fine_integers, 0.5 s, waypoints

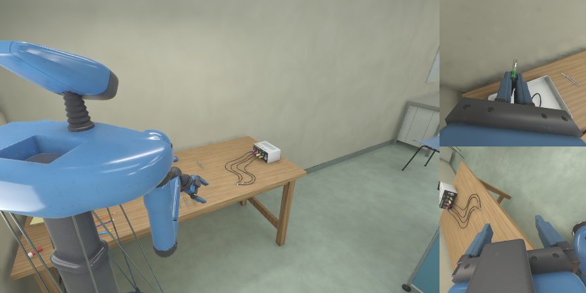R 417 -295 978, 43 -55 -72, -89 -11 -44, 94. L 543 753 1023, 74 18 -65, 20 -98 -5, 12. Base. Camera -573 -597 1763, 88 19 -44, 22 -98 0
41746,-29461,97821,19745,-20409,11419,9400,54309,75316,102254,-27288,-2441,-12581,1249,0,0,0

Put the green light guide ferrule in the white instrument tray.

41755,-29459,97819,19742,-20410,11418,9400,52776,73882,91546,-28329,-600,-11907,30,-2,0,2
